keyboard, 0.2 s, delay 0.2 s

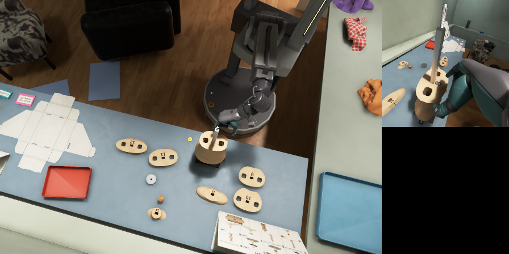R 150 1110 381, -12 91 -40, -97 -2 24, 47, tips 14 1 121, 15 90 122, 7 36 86, -8 31 77, -18 31 69. Base. Camera 2178, 0 94 34, 100 0 0

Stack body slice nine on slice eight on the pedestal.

> d39 f17 s19 k1 x3
